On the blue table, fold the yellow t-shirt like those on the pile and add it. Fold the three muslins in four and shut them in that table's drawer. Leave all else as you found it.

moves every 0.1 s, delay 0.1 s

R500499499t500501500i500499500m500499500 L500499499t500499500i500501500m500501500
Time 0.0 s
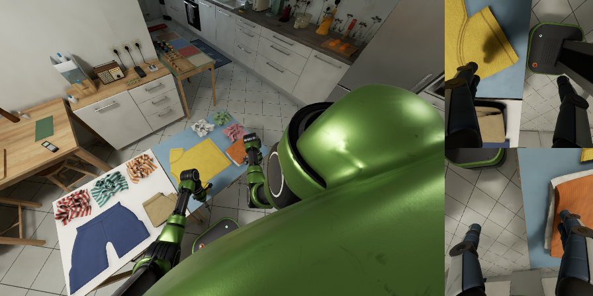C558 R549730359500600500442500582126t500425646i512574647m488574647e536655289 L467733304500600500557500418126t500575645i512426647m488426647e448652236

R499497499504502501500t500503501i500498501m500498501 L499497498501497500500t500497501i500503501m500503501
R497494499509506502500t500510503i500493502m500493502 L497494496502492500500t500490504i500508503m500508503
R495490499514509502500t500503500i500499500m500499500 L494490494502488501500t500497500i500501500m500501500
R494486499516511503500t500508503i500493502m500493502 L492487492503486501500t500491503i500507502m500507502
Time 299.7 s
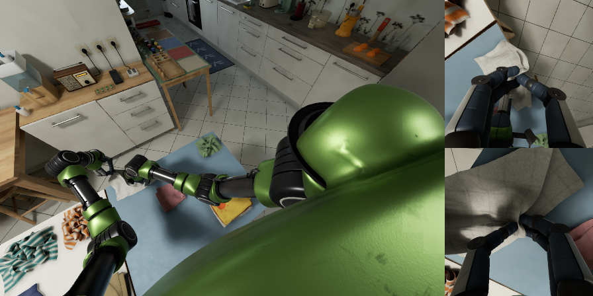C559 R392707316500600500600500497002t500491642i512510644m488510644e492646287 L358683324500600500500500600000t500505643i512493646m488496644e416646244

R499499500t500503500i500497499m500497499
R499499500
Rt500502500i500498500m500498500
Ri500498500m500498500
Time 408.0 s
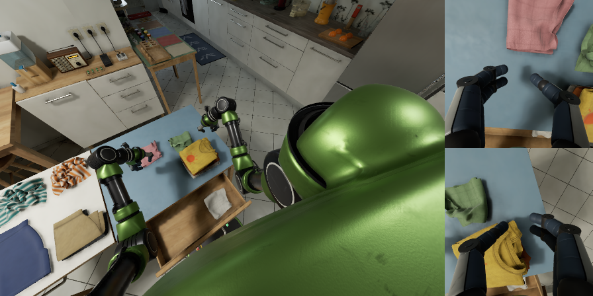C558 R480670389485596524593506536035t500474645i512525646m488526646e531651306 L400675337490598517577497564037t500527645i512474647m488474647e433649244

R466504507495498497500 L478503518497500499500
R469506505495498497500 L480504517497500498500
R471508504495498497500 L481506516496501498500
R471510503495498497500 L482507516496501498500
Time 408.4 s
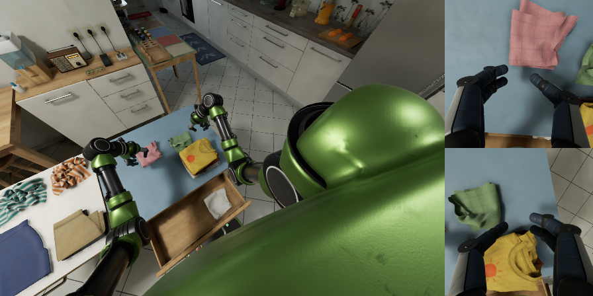C558 R468672392489598518592504538035t500473645i512526646m488526646e524647314 L392677344492599513577498564036t500527645i512474647m488474647e426643253

R472513503495498497500 L483507516496501498500
R473513502495498497500t500501500i500499500m500499500 L484508515497500498500
R475514502495498496500t500505499i500497500m500497500 L485508514497500498500
R478514501495498496500t500501500i500499500m500499500 L486508512497500498500
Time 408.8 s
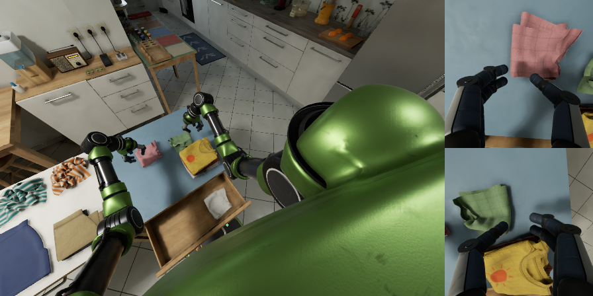C558 R458676393492599512592503540035t500474645i512526646m488526646e518643319 L386679349494599508578499563036t500527645i512474647m488474647e421637260

R480513501495498496500t500499500 L487507511497501498500
R482511501495498497500 L489506510496501497500
R485509501495498497500i500501500m500501500 L491505508496501498500
R490506500496498497500 L494503506497500498500
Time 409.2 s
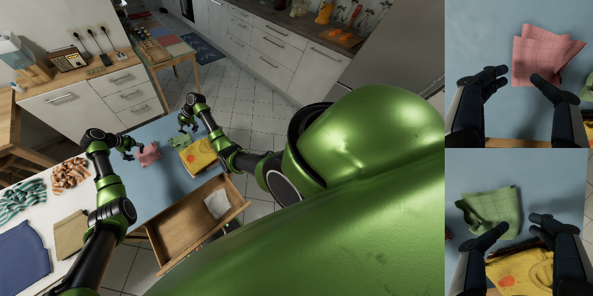C558 R451681393497600506591501542033t500474645i512524646m488524646e513638323 L382682353497600504578499563036t500527645i512474647m488474647e416630266

R494503500497499498500
hold
hold
hold
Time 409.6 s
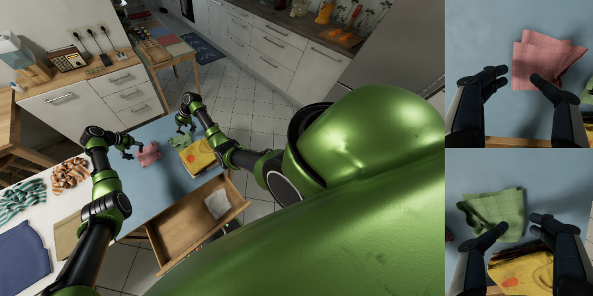C558 R449683394499600501590500543034t500474645i512525646m488525646e510635326 L380683355499600502578500563036t500527645i512474647m488474647e414626269

hold
R501505499 L500505499
R501512498500499500500 L500511500499501500500
R501519497 L500517501
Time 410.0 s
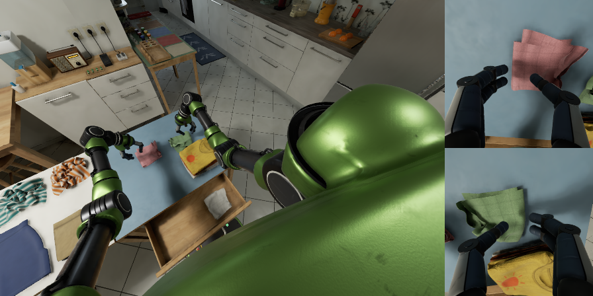C558 R448683394499600501590500543034t500474645i512525646m488525646e510635327 L380684355499600502578500563036t500527645i512474647m488474647e414626270

R501522497499499500500 L500520501499501499500
R501522497499499499500 L499521501
R500520498 L500519500499501499500
R500516498 L500515500
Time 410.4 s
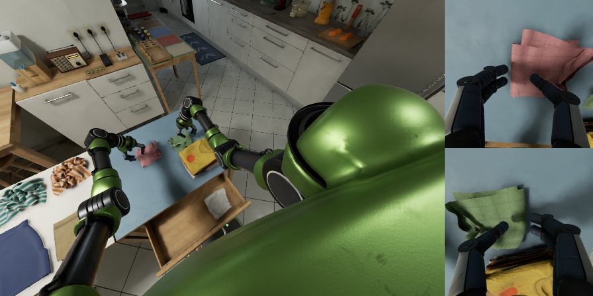C558 R449690393500600500590500544034t500474645i512525646m488525646e510635326 L380690355500600500579500562036t500527645i512474647m488474647e413623272

R500512498 L500510499
R501508499 L501508498
R501506499 L501505498
R501504499 L501504499
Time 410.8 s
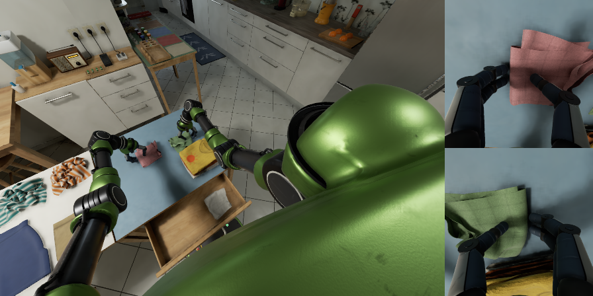C558 R449695393500600500589500545034t500474645i512525646m488525646e510634326 L380695356500600500579500561036t500527645i512474647m488474647e412620273

R500503499 L501503499m500501500
R499502498t500503500i500498500m500498500 L502502500t500496499i500503499m500503499
R498502498t500502500 L503502500t500497500i500503500m500504500
R498502498 L503501500t500499500i500502500m500502500
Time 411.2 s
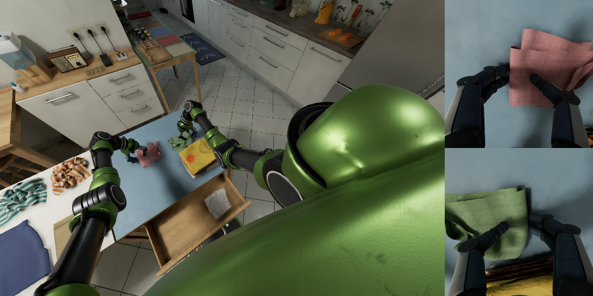C558 R448696393500600500589500545033t500475645i512525646m488525646e510634327 L380696356500600500579500561035t500526645i512475646m488474647e411619274

R498502498t500506499i500495499m500495499 L503501500t500495499i500504499m500504499
R498502498t500510497i500491498m500491498 L503501500t500499501i500501500m500501500
R498502498t500511497i500491498m500491498 L503501500t500497499i500503499m500504499
R499501498t500509497i500492498m500492498 L503501500t500493498i500506498m500507498
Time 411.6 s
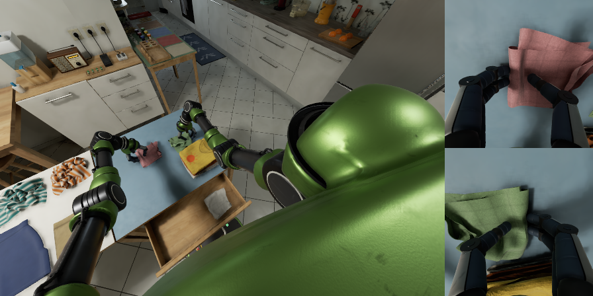C558 R447696393500600500589500545026t500479644i512521646m488521646e509634327 L380696357501600500579500561028t500523644i512478646m488478646e411619275

R499500498t500506499i500494499m500494499 Lt500490497i500509498m500510498
R499499498t500505499i500495499m500495499 L503500500
R498499498i500495499m500496499 Lt500493499i500507499m500506499
R498499498t500504500i500496499m500496499 L503499500t500495499i500506499m500505499
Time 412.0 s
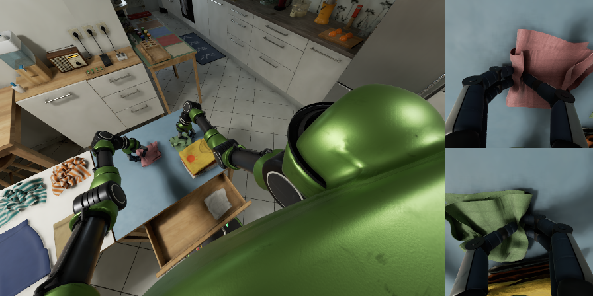C558 R447696392500600500589500545007t500489641i512513644m488513644e509634326 L381696357500600500579500561014t500515642i512484644m488485645e411619275

R498499498i500496499m500496499 L503498500t500495499i500505499m500505499
R498499498t500503500 L504498500t500496499i500505499m500505499
R498499498t500503499i500496499m500496499 Lt500496499
R498499497t500503499i500496499 L503499500i500504500m500504500
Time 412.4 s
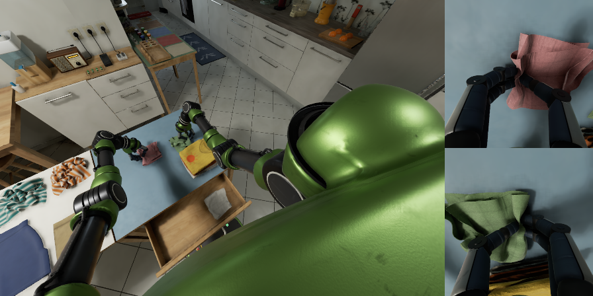C558 R446696392500600500589500545000t500492641i512510644m488510644e509634326 L382696358500600500579500561001t500509641i512490643m488491644e412619275

Rt500503499m500496499 L503499500t500497500
R499499498i500496499 Lt500497500i500503500m500504499
Rt500504499m500496499 Lt500496499i500504499
Ri500495499 L501498498t500495499i500505499m500505499
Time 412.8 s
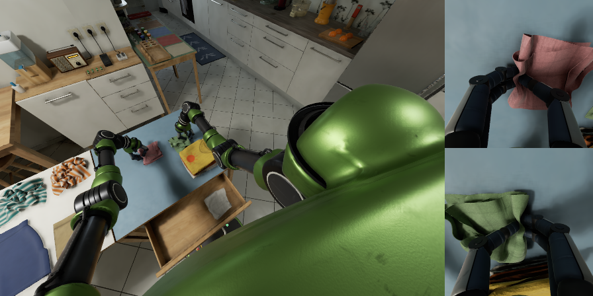C558 R446696391500600500589500545000t500493641i512509644m488509644e508634326 L383696358500600500579500561000t500508642i512492644m488492644e412619275

Rm500496499
Rt500504499m500495499 Lm500506498
Lt500494498i500505498m500507497
Rt500505498i500494498
Rm500494498 Li500506498
Rt500506498
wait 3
Ri500493498
L501499498
hold
hold
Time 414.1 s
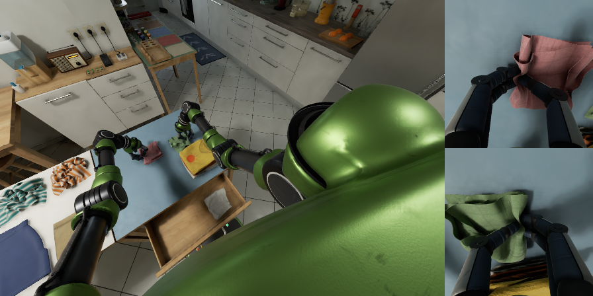C558 R445696391500600500589500545000t500493643i512509645m488508645e508634326 L383696358500600500579500561000t500507643i512493645m488492645e412619275

Rm500493498
hold
Rt500507497
hold
Ri500493497 L501498498501500500500
L500494497502500500500
L500489497
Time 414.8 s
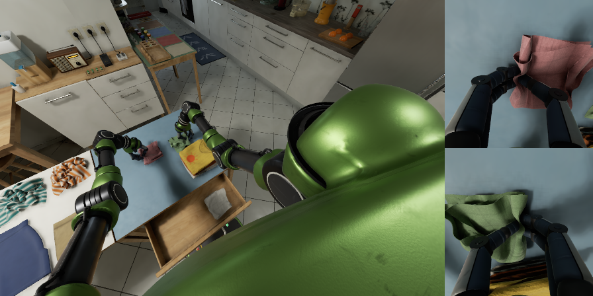C558 R445696391500600500589500545000t500493643i512509645m488508645e508634326 L383696358500600500579500561000t500507643i512493645m488492645e412619275

L499484497503500500500
L499481497503500500500m500507498
L499480496503500499500
L498479496503500499500
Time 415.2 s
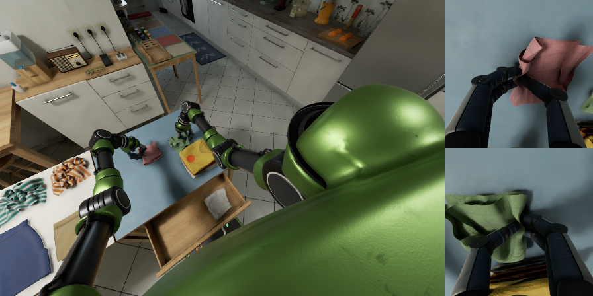C558 R445696391500600500589500545000t500493643i512508645m488508645e508634326 L382691357500600503579498561000t500507643i512494645m488493645e414623272

L498478495503499500500t500493497
L498477493503499500500i500506498
L498476492504499501500
L498476490504499500500
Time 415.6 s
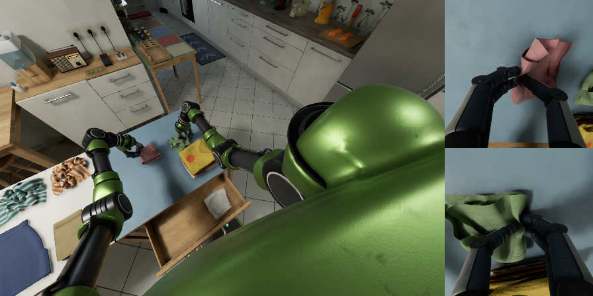C558 R445696391500600500589500545000t500493643i512508645m488508645e508634326 L381684356501600507579495562000t500507643i512494645m488493645e414627269

L498475490504499500500m500507497
L500476489503498500500
L501477490503498500500
L503479489503498500500
